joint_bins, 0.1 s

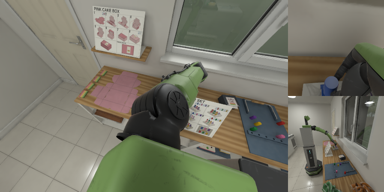R joints -55 61 59 -18 168, 64 -740 855, 39 -12 -91, -37 -93 -4, 7, tips 9 31 123, 16 61 125, 7 45 63, -10 43 55. Torso joints 841. Base. Head -72 56. Camera 70 -67 1585, 17 -53 -83, -95 -31 0

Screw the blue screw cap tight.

130 128 128 127 126 0 122 120 130 127 133 130 128 128 128 128 128 128 128 128 128 128 128 128
